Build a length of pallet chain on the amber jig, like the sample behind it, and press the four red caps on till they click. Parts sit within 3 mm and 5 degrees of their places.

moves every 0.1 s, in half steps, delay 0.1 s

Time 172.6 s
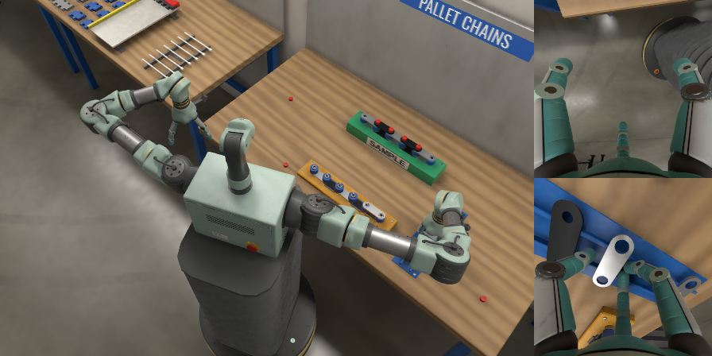C556 R630862428500600500430500429031t500449647i509505647m492505646e607775367 L413821524500600500594500465142t500582647i571459647m429459647e349770498

Rt500503502
Rt500503502m496500502
Rt500504502i501500500
Rt500504502m496501502
Rt500504502
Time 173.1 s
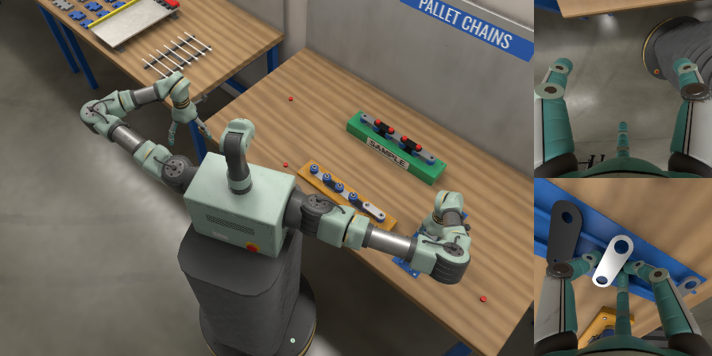C556 R630862428500600500430500429025t500457649i508505647m492504647e607775367 L413821524500600500594500465142t500582647i571459647m429459647e349770498

Rt500505501m496502501
Rt500507500
Rt500508499
Rt500509499
hold
Ri501497501m496499501
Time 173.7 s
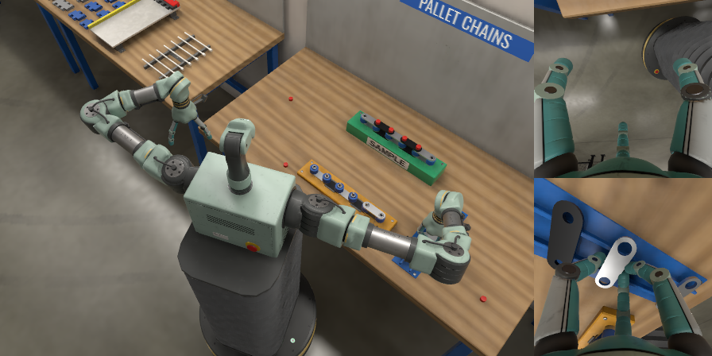C556 R630862428500600500430500429022t500464651i508506647m492506647e607775367 L414821524500600500594500465142t500582647i571459647m429459647e349770498

Ri501496500m496498501
R497496497i501494500
R499486498
R496472501
R487458509
R472450519i500499499
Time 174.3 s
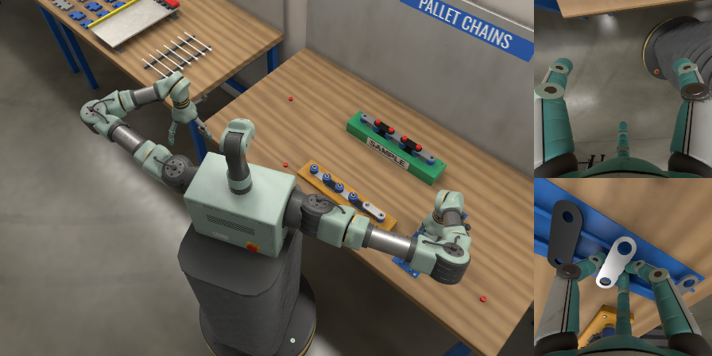C556 R630860428500600500430500429023t500464651i509506648m490507647e606775367 L414821524500600500594500465142t500582647i571459647m429459647e349771498

R444452536
R420456554i501499499
R403462567i501497499
R398468572i500495498
R393474573i500493498
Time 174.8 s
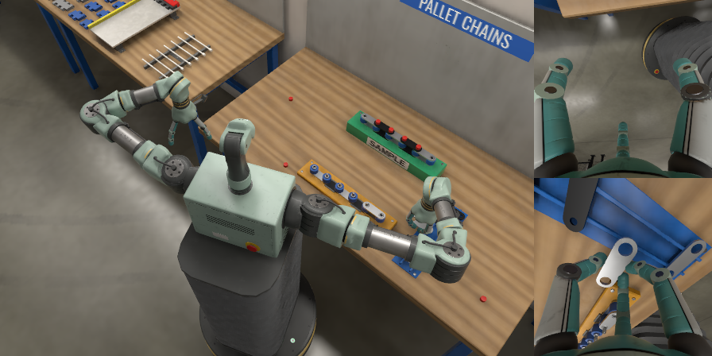C556 R617851436501600500430500429024t500465651i509507647m489507648e607774369 L413820523500600500594500465142t500582647i571459647m429459647e349770498

R393478573
R394480571
R394480571i499499500
R393482573i498498500m498498500e524524611
R393484573499498502500e518520622
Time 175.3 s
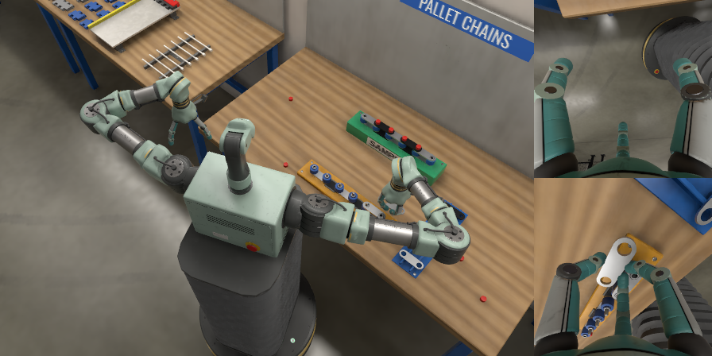C556 R597847451501600500430500429024t500465651i509506647m488507648e613780385 L413821524500600500594500465142t500582647i571459647m429459647e349770498

R393486573i498495500m498498500e512522631
R394486571i499493499
R391488572i499493498
R393490573
R393492573502500501500
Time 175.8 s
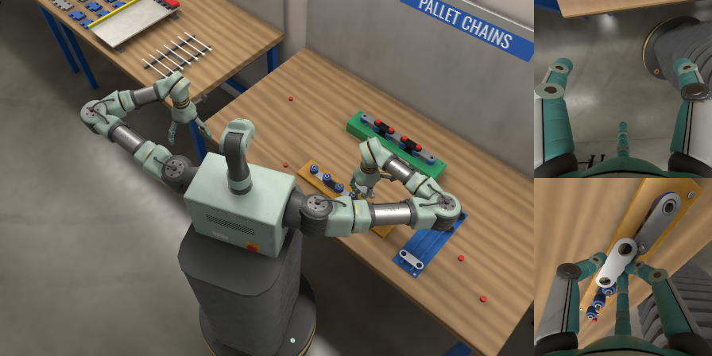C556 R571844468500600499431500428024t500465651i508506648m487507648e614785414 L413821524500600500594500465142t500582647i571459647m429459647e349771498

R393494573
R394496571
R394500569
R404504566
R415508556
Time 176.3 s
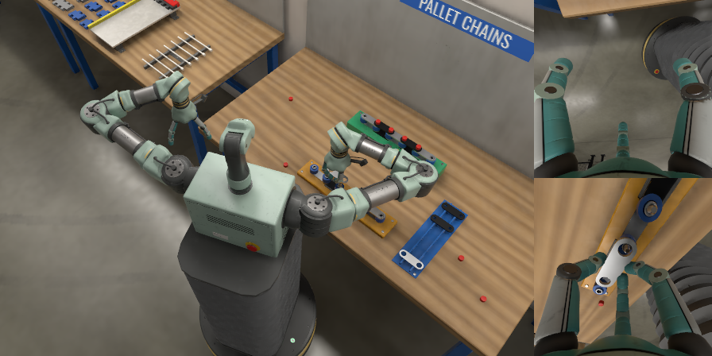C556 R548843485500600500431500428024t500465651i508506647m487507648e605789445 L413821524500600500594500465142t500582647i571459647m429459647e349771498

R438510540
R462512522
R485508508
R496504501
hold
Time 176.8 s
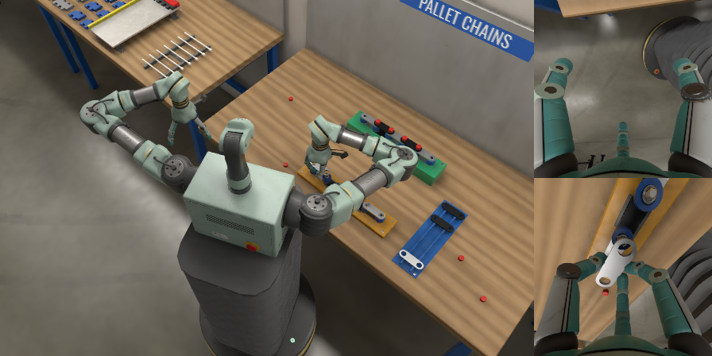C556 R534846493500600500431500428024t500465651i508506647m487507648e595793460 L413821524500600500594500465142t500582647i571459647m429459647e349771498

hold
hold
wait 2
R503496497
hold
R503498497
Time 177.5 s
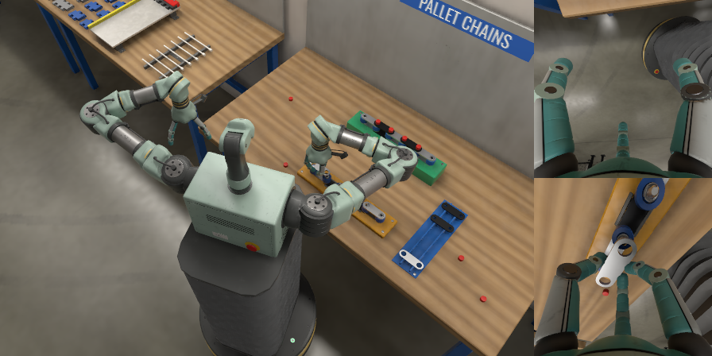C556 R534846494500600500431500428024t500465651i508506647m487507648e595793460 L413821524500600500594500465142t500582647i571459647m429459647e349771498

R503498497
hold
hold
hold
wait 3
R504504499500498506500
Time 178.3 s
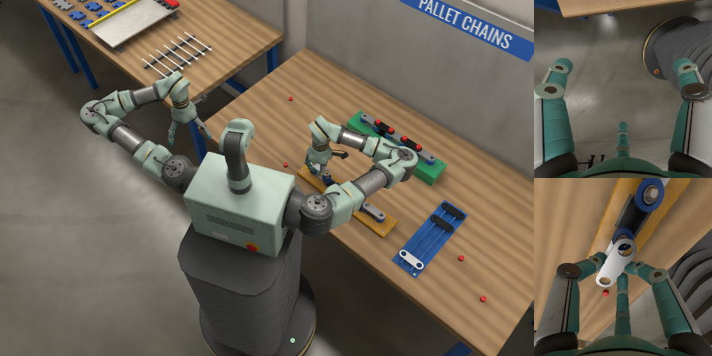C556 R535846493500600500431500428024t500465651i508506647m487507648e596793459 L413821524500600500594500465142t500582647i571459647m429459647e349771498

R508510500500498513500
R508518500
R505520497500500506500
R501518498
R501514498
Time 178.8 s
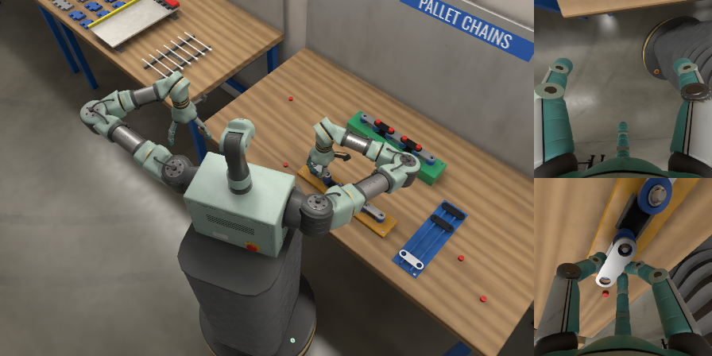C556 R536850494494600500431496427024t500465651i508506647m487507648e597796456 L413821524500600500594500465142t500582647i571459647m429459647e349771498

R501508498
R501506498
R501506496
R501506496
R501504496
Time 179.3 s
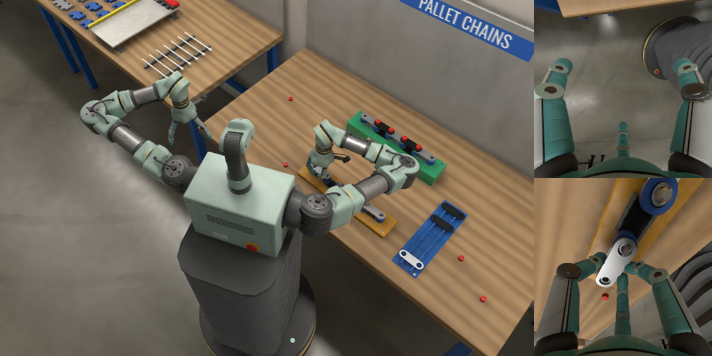C556 R535852494494600500431496427024t500465651i508506647m487507648e597798455 L413821524500600500594500465142t500582647i571459647m429459647e349771498

R501502498
hold
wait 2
Rt500492500i501498499m506498498
Ri503498499
Rt500491500i504497499m507499498
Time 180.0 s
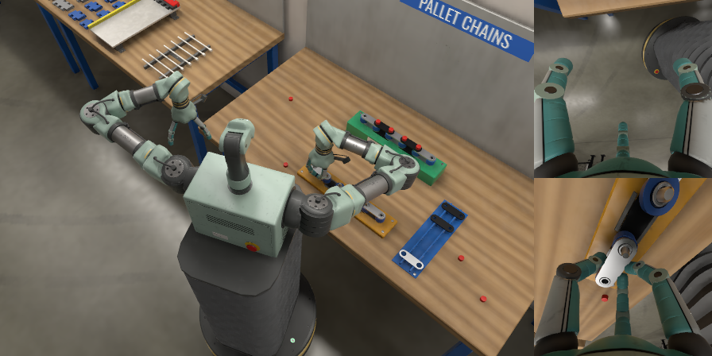C556 R535853494495600500431496428025t500464651i508506647m487507648e597798455 L413821524500600500594500465142t500582647i571459647m429459647e349771498

Rt500492500m504498499
Rt500492499i501497500
Rt500492499i499497500m499499500
Rt500493499i497498500m498499500
Rt500492499i497499500m496499500
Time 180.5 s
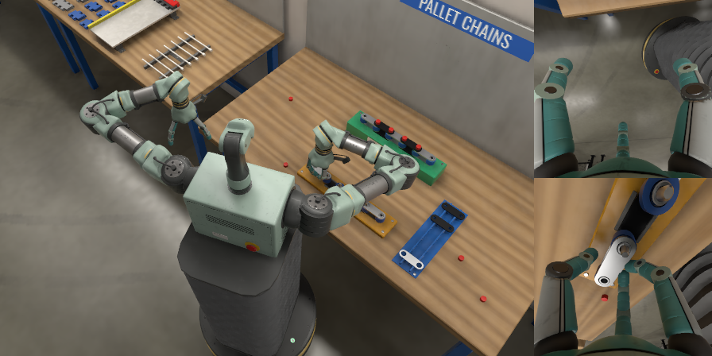C556 R535853494494600500431496427031t500450650i511505647m493505647e597798455 L413821524500600500594500465142t500582647i571459647m429459647e349771498

Rt500492499i496499500m495498500
Ri496499499
Rt500497499
Ri497499498m500498500
Ri500500499m503498500
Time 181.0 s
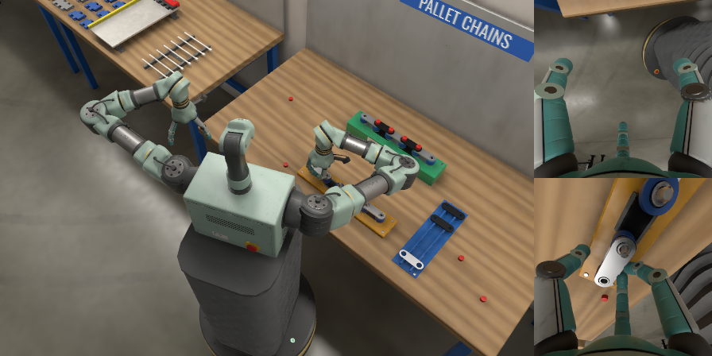C556 R535853494495600500431496427038t500440649i506505647m489505647e597798455 L413821524500600500594500465142t500582647i571459647m429459647e349771498

R501496498i503500500m504499500
R501486498
R504472495
R518456487i500499500m501499499
R537450473
R563452454t500504500
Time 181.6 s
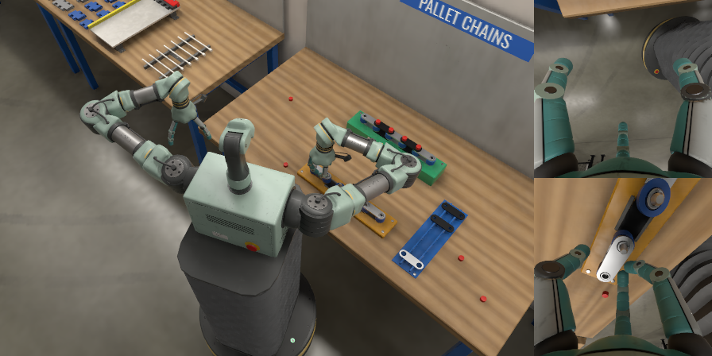C556 R537848493495600500431496427037t500440648i509505647m492504647e598796455 L413821524500600500594500465142t500582647i571459647m429459647e349771498

R586462435t500505499
R600474423499500498500m499501500
R601482417t500504499
R599488412t500504499
R597492412t500504499
